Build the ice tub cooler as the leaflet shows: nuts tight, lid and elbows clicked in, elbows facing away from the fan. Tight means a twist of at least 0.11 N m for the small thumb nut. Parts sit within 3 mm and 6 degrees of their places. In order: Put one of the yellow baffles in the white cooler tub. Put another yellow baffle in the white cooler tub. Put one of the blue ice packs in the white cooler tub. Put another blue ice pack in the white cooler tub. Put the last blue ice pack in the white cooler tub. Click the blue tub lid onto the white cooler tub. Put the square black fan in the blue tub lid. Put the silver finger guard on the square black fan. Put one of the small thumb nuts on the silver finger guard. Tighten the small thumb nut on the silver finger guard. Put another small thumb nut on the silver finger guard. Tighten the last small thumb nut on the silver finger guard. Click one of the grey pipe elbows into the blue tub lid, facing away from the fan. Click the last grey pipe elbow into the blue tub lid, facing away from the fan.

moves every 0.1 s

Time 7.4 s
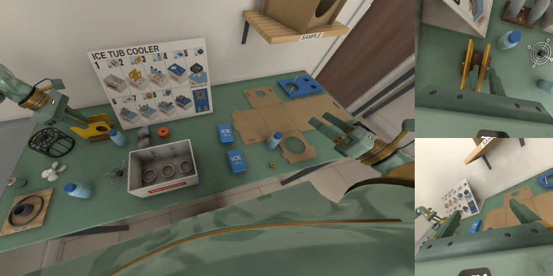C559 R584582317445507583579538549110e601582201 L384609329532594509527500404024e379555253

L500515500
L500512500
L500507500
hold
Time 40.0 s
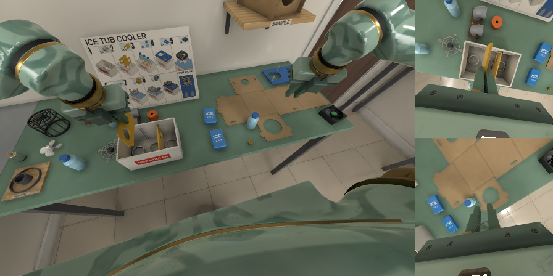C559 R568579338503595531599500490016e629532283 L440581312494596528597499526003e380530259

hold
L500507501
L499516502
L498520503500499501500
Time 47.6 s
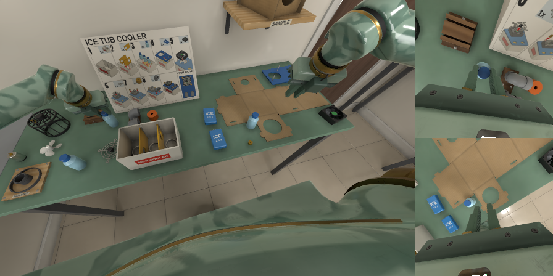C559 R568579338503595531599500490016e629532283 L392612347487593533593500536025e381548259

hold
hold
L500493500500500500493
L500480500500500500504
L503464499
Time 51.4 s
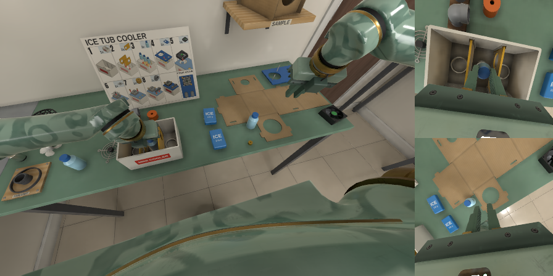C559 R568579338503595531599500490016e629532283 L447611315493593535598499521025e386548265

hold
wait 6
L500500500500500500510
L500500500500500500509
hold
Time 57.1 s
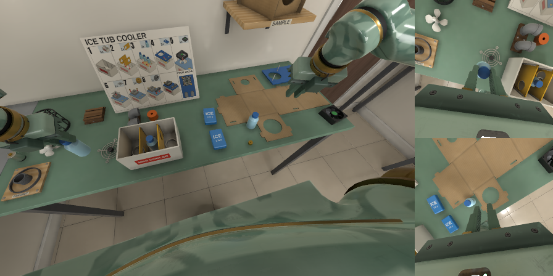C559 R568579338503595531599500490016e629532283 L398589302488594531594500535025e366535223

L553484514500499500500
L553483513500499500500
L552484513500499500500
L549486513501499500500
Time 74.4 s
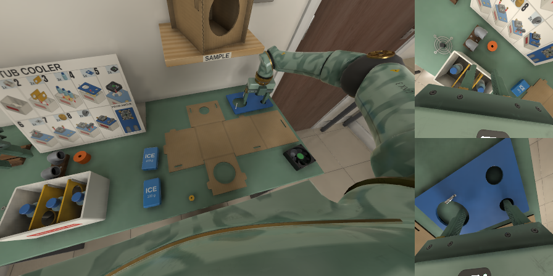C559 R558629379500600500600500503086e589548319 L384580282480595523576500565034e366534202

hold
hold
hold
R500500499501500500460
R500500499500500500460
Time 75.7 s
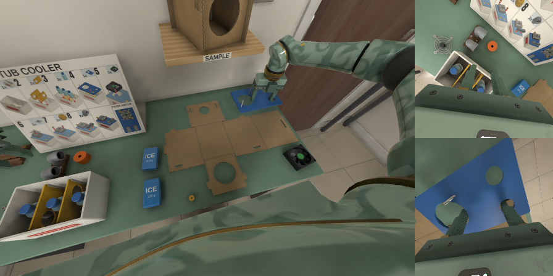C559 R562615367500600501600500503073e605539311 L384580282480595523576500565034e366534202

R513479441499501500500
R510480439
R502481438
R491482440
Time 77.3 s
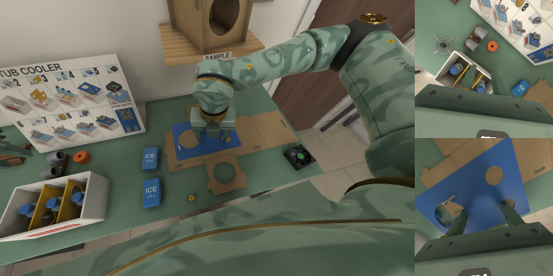C559 R501599306502600501600498501073e569535325 L384579281480595523576500565034e366534202

R437498482
R437498481
R437498481
R436498482
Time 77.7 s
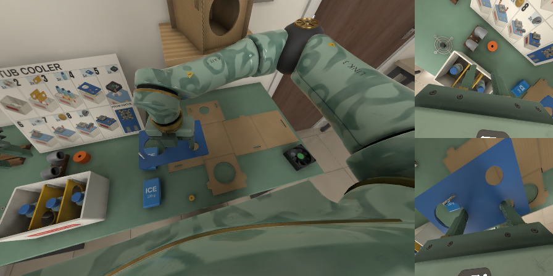C559 R475599298501600501600499500073e542537324 L384580281480595523576500565034e366534202

R443498484
R455498486500500501500
R471498491
R487498496
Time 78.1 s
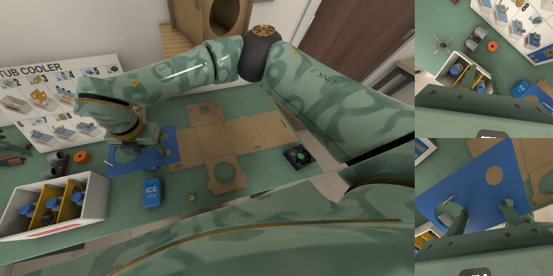C559 R457598293501600501600499500073e524537318 L384580281480595523576500565034e366534202

hold
hold
hold
B500501500
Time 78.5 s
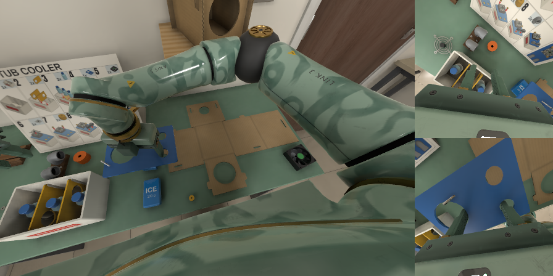C559 R455598293501600501600499500073e523537317 L384580281480595523576500565034e366534202

B498505500
B496511500
R499499498 B495517500
B493522500
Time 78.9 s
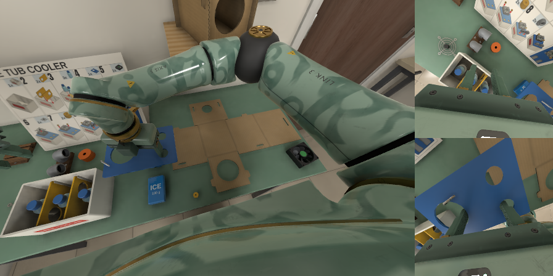C559 R455598292500600501600500500073e524537318 L384579281480595523576500565034e367534203

B491526500
B490531499
B489535499
B488538500
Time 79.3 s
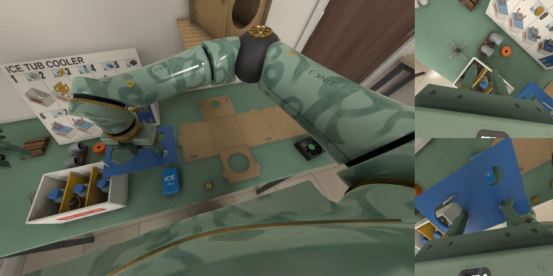C559 R455598292500600501600500500073e525537318 L384580281480595523576500565034e367534203

B486541500
B486543500
B486544499
B486544500
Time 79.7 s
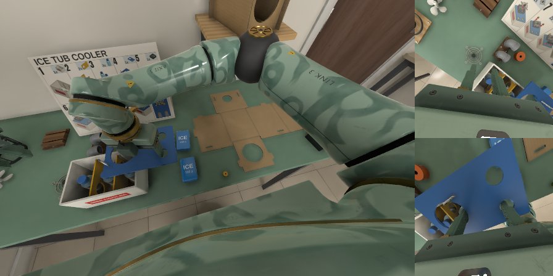C559 R455598292501600501600499500073e525537319 L384580281480595523576500565034e368534204

B485544500
B485543500
B486542499
B487539499
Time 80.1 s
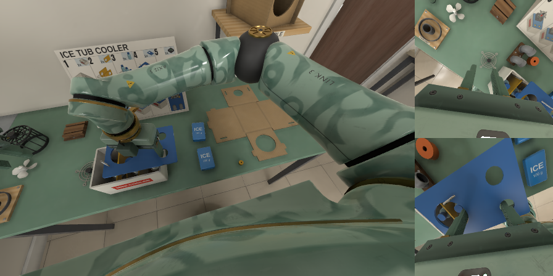C559 R455598292501600501600499500073e525537319 L384580282480595523576500565034e368534204

B489536500
B490532500
B491528500
B492523500
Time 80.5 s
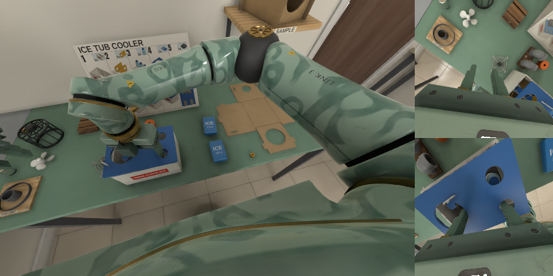C559 R455598292501600501600499500073e524537318 L384580282480595523576500565034e367534203

B494517500
B496512500
B498507500
hold
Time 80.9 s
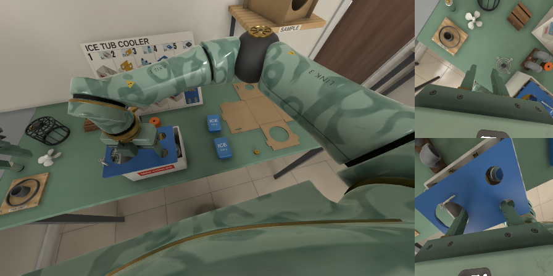C559 R455598292501600501600499500073e523537317 L384580282480595523576500565034e366534202

hold
hold
R504504506
R507509513
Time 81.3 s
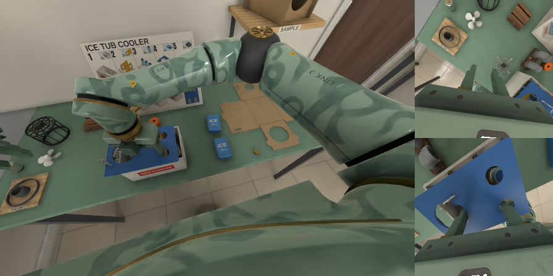C559 R456599294501600501600499500073e524537318 L384580282480595523576500565034e366534202

R508511516501499500500
R508510514
R505505508
hold
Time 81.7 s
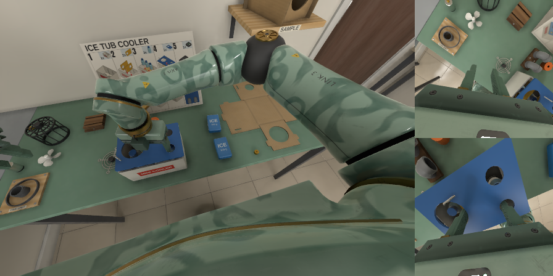C559 R458603299501600502600499501073e527539319 L384580281480595523576500565034e366534202

R500499500
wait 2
R499501499
R499502499
R499503499
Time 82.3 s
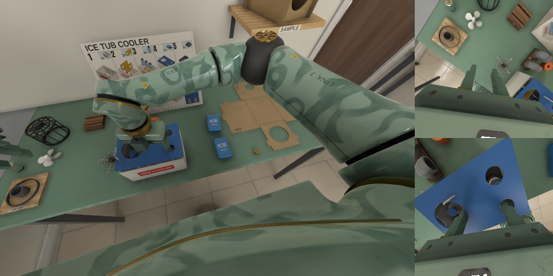C559 R458604299501600502600499501073e527540319 L384580281480595523576500565034e366534202

R500503499
R500503499
R501504500
R501504500
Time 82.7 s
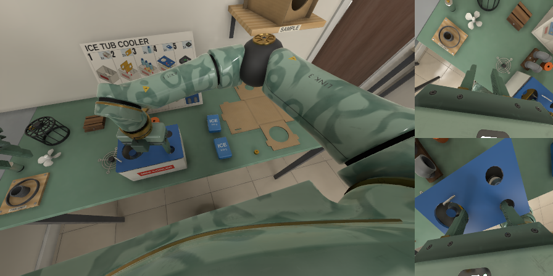C559 R458605299501600502600499501073e527541319 L384580281480595523576500565034e366534202

R501503500
R500502499
hold
R500499500
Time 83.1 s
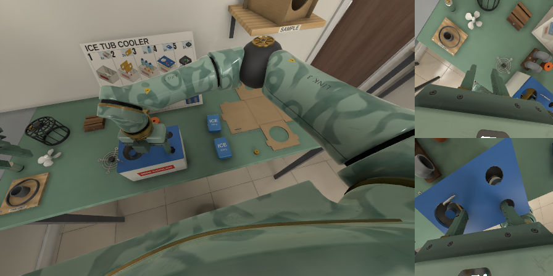C559 R458606299501600502600499501073e527542319 L384580281480595523576500565034e366534202

hold
hold
hold
hold
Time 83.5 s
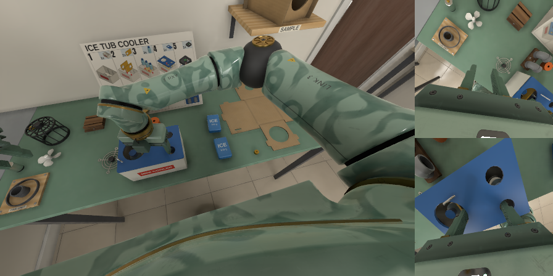C559 R458606299501600502600499501073e527541319 L384580281480595523576500565034e366534202

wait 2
R500503499
R500506499
R501509499
R501512500500500500500
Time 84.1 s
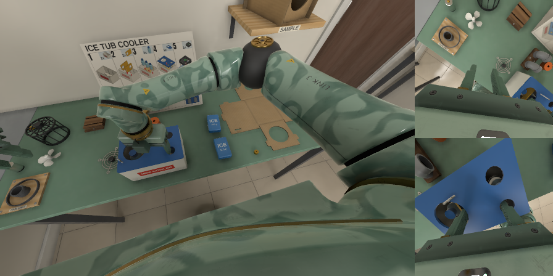C559 R458607299501600502600499501073e526542319 L384580282480595523576500565034e366534202

R501513500
R500514499
hold
hold
R500510499
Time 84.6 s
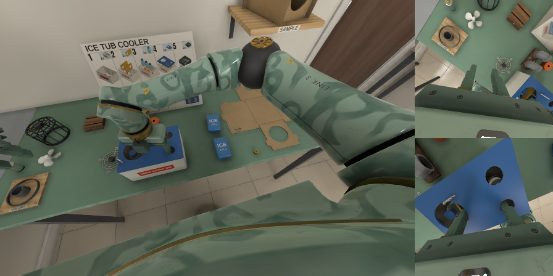C559 R457607299501600502600499501073e526542319 L384580282480595523576500565034e365534203

R500505499
R500502499
R500500499
R500499499
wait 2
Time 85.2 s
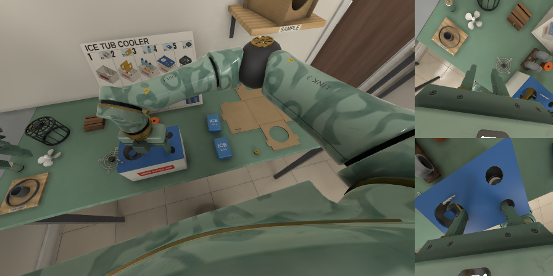C559 R458607299501600502600499501073e526542319 L384579281480595523576500565034e366534202

R500499499500500500510
R500499499500500500509
hold
hold
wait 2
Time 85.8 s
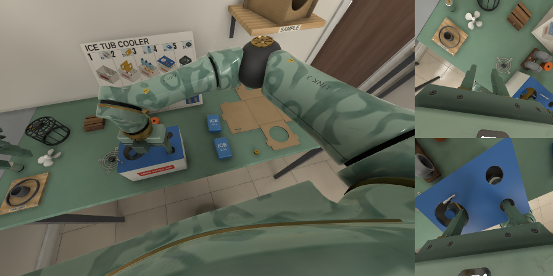C559 R458607299501600502600499501082e526541319 L384579281480595523576500565034e366534202

R503484501
R508468503
R523463511502498501500
R539469519503496501500
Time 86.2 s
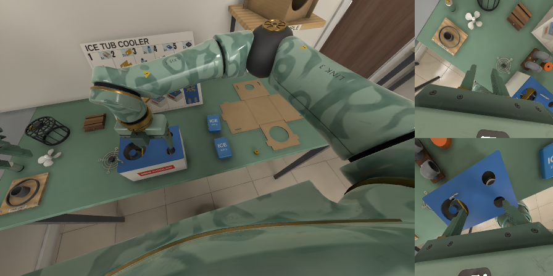C559 R462596301501600503600499502082e531535321 L384580282480595523576500565034e366534202

R551483526503495501500
R556497529504494501500
R558505530504494501500
R559506529504494501500
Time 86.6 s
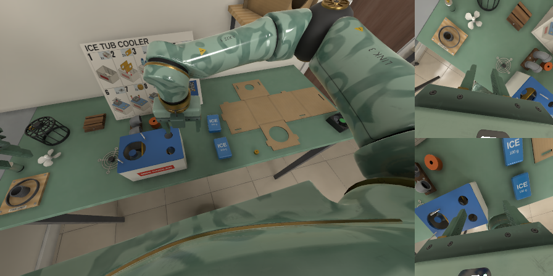C559 R484593313498600508600502510082e556530326 L384580281480595523576500565034e366534202

R560506528504494501500
R561506527504494500500
R561506525504494500500
R562506523504494500500
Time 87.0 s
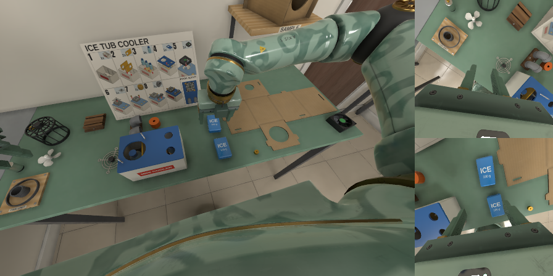C559 R509595325495599513598503519082e584530322 L384580281480595523576500565034e366534202

R562505520505495501500
R562505518505495501500
R563505516505494500500
R564504514505494500500
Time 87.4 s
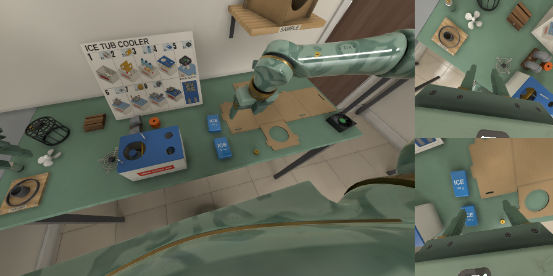C559 R536598333491598519596503527082e611532307 L384580281480595523576500565034e366534202

R564504512504495500500
R564504510504495499500
R564505509505495499500
R564505508505495500500
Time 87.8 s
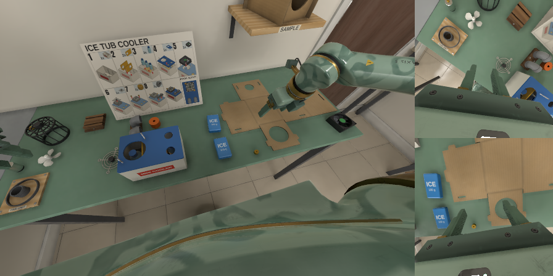C559 R563600338489596524593502535082e629536284 L384580281480595523576500565034e366534202

R565504508504495500500
R561505508504495500500
R545513506503496499500e508506472 Le500499500
R528519503502497499500
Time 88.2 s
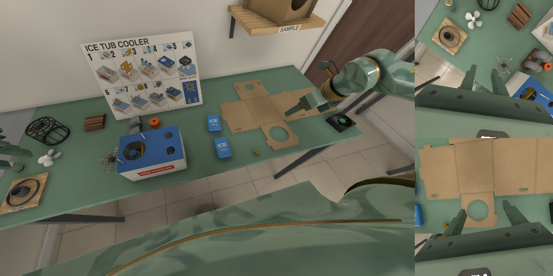C559 R587603342486595529591501542082e635538266 L384580281480595523576500565034e366534202

R512513502
R503505500
hold
hold
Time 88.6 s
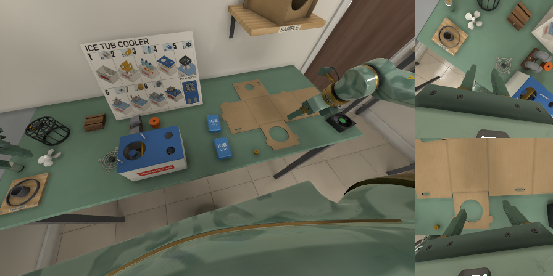C559 R590607342486595529590500543082e635539265 L384580281480595523576500565034e366534202

hold
hold
B500498500
B499493500
R501500500 B497485500
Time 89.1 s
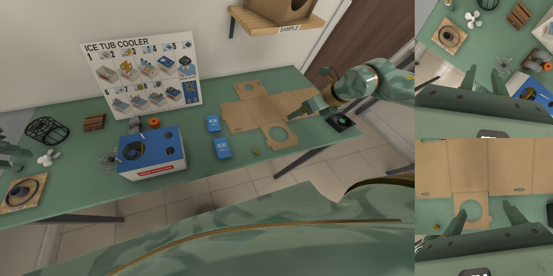C559 R590607342486595529590500543082e636539265 L384580282480595523576500565034e366534202

B495476501
B494469501
B493463501
B492458500
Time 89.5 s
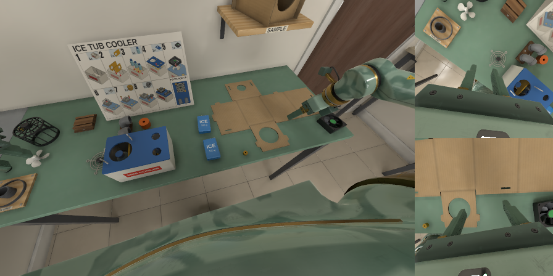C559 R590607342486595529590500543082e635539265 L384580282480595523576500565034e366534202

B491454500
B491451501
B490449501
B490450501
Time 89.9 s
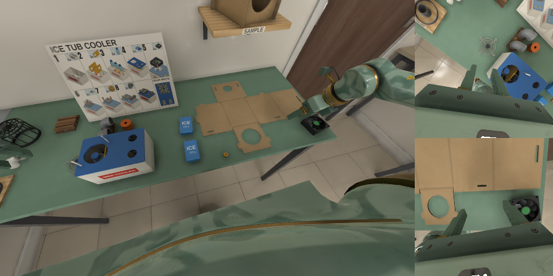C559 R590607342486595529590500543082e635539265 L384580281480595523576500565034e366534202

B491452501
B492455501
B492459500
B493465500
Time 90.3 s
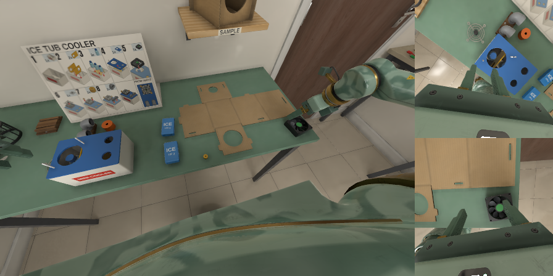C559 R590607342486595529590500543082e635539265 L384579281480595523576500565034e366534202

B495472500
B496479501
B497487501
hold
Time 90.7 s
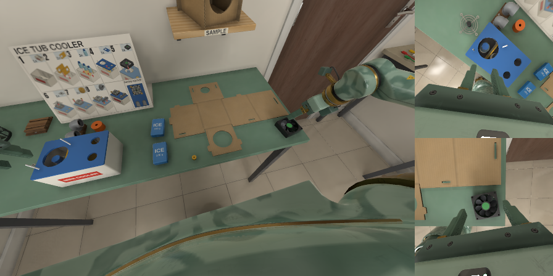C559 R590607342486595529590500543082e635539265 L384579281480595523576500565034e365534202

hold
hold
hold
hold
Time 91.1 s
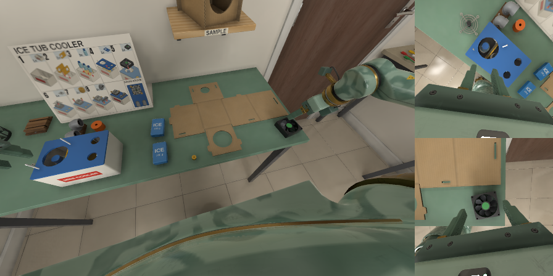C559 R590607342486595529590500543082e635539265 L384580282480595523576500565034e366534202

hold
hold
R499516498500500500520
R499532497500501500500
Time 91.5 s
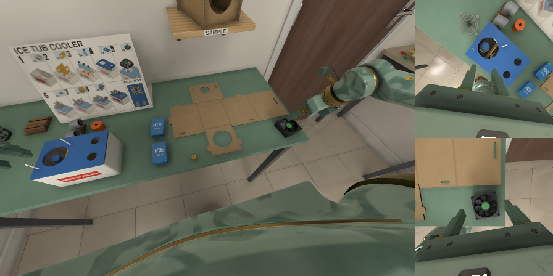C559 R590609342486595529590500543101e635539266 L384580282480595523576500565034e366534202

R499539498
R500537499
R500528499
R500519500
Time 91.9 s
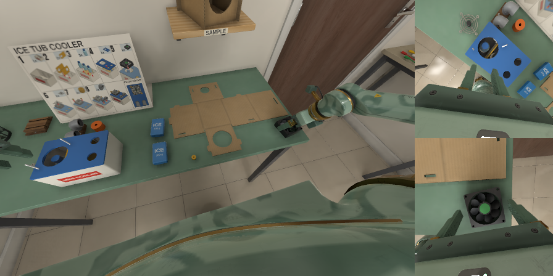C559 R590624341486595529591500542102e634539271 L384580281480595523576500565034e366534202

R500513500
R500510499
R500505499
hold
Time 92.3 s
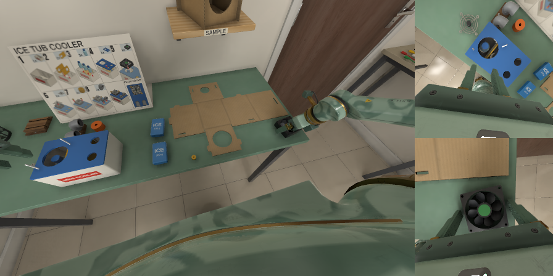C559 R590629341487595529591500542102e633539273 L384580281480595523576500565034e366534202

hold
R501500501500500500472
R502500501
hold
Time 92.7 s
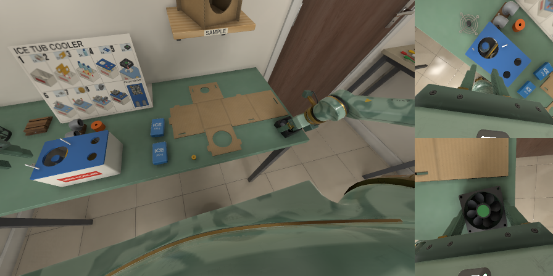C559 R590629342487595530591500542080e633539274 L384580282480595523576500565034e366534202

R500497500
R498485500
R493472501500500500492
R479463501500501500500
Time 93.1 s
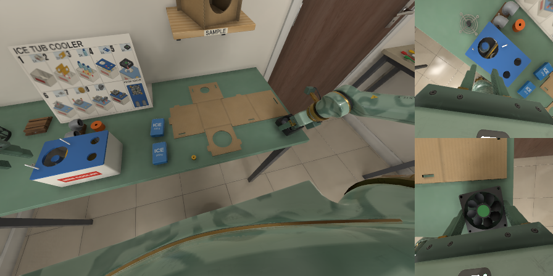C559 R589623342486595529591500542080e634539271 L384580281480595523576500565034e366534202

R464461502
R452468504500502500500
R446476505500502501500
R443479504500502501500e480492543
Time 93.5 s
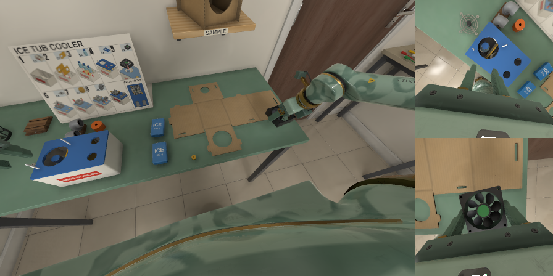C559 R571610343487595530592500540080e630538280 L384580282480595523576500565034e366534202

R442480503500502501500
R443479501501503500500
R442480498
R443479496500502501500
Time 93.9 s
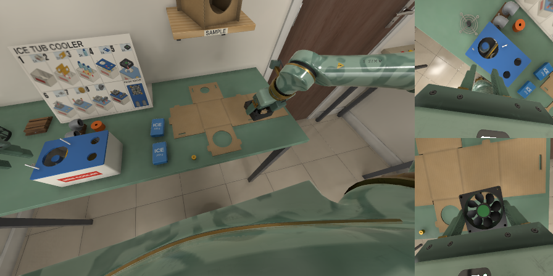C559 R546601343489594531593499536080e618533299 L384580282480595523576500565034e366534202

R443479493500502501500e458485539
R444479489500503500500
R445479486
R446480483500502501500
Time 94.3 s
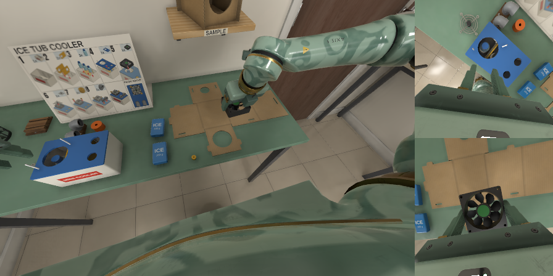C559 R522593339490594531595499533080e599527315 L384580282480595523576500565034e366534202

R447480481500502501500
R447479478500502501500e447484519
R448479477500502500500e444482514
R448479477499503500500
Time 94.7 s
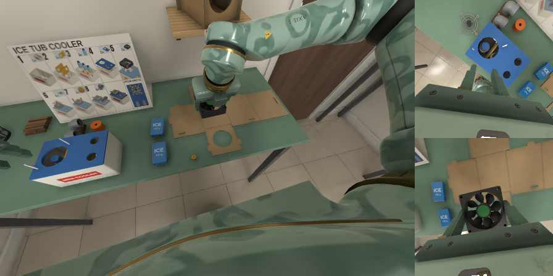C559 R500584330491594532596499529080e576520323 L384579281480595523576500565034e366534202

R451481478
R463495482500501501500
R478508489500501501500
R490509496
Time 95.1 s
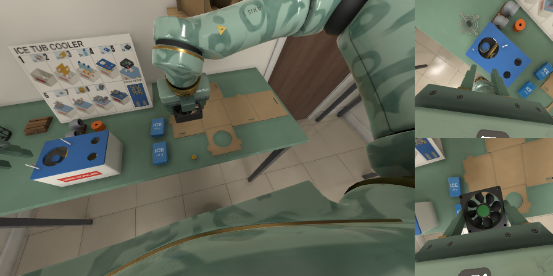C559 R484582323492595532596499526080e558519324 L384580282480595523576500565034e366534202

R498503499
hold
hold
hold
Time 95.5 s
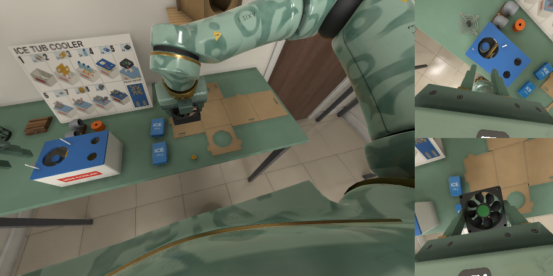C559 R483582322492595532596500526080e557519324 L384580282480595523576500565034e366534202

B500503500
B500509500
B500515500
B501521500
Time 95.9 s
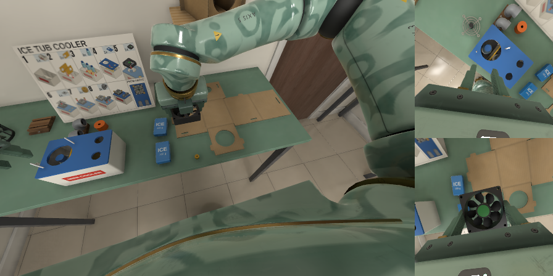C559 R483582322492595532596500526080e558519325 L384580281480595523576500565034e367534203

B501527500
B501533500
B501538501
B501543501
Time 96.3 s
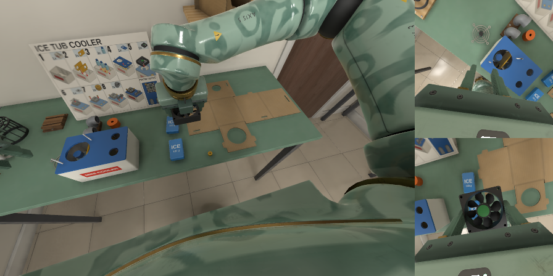C559 R483582322492595532596500526080e559519325 L384580281480595523576500565034e368534203

B501547501
B501550500
B501552500
B502555501
